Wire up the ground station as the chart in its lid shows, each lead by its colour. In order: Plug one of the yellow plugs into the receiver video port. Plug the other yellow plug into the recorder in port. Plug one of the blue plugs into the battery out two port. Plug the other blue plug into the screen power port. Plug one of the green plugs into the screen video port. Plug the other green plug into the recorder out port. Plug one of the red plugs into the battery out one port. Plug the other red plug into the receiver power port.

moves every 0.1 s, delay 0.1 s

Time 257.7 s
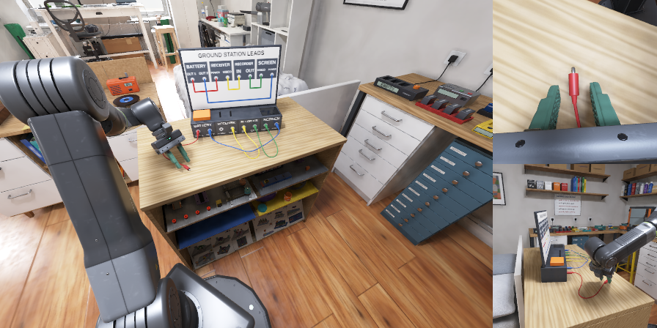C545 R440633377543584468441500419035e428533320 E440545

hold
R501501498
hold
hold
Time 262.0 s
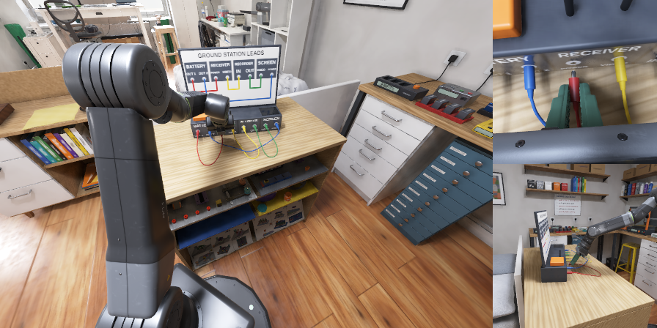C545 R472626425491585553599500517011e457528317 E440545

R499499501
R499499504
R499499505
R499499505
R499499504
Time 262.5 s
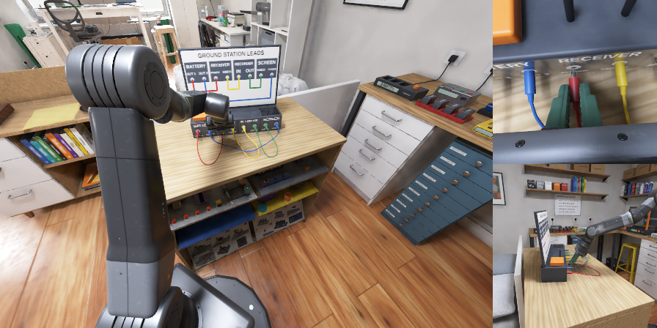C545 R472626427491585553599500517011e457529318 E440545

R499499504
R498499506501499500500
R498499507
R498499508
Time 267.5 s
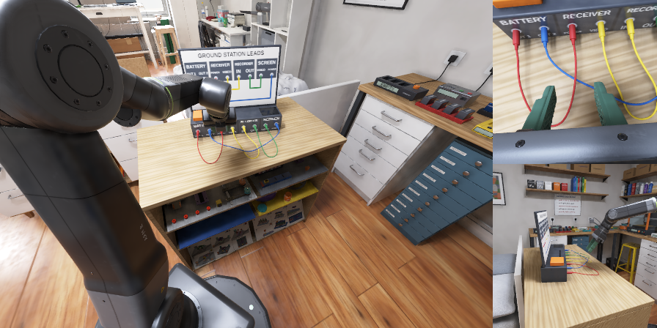C545 R477605400491584553598500517044e457514289 E440545

done
